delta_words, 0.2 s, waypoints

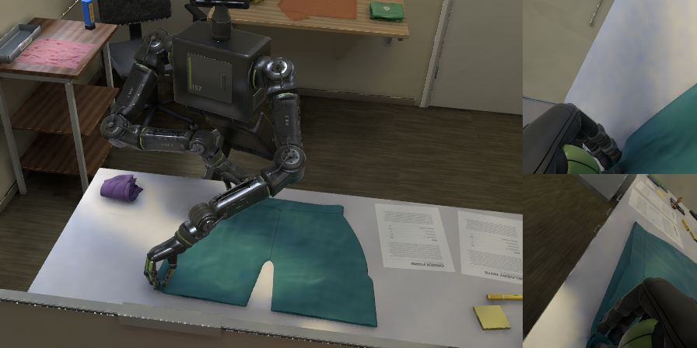R -34 1270 1599, 2 100 0, 98 -2 -17, 7, tips 14 33 125, 21 55 126, 4 55 126, -13 52 122, -28 53 109. L -229 1270 1193, -6 90 -43, 100 7 0, 5, tips 14 -35 125, 21 -55 126, 4 -56 126, -13 -54 122, -28 -56 109. Base. Camera 2027, 2 60 80, 100 -4 0

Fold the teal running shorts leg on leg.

R right 2 down 3 tipaway 0 close 6t501508499i500493499m500494499r500496500l500497500 L right 3 down 3 tipaway 0 close 5t501494500i500506500m500506500r500505500l500505500
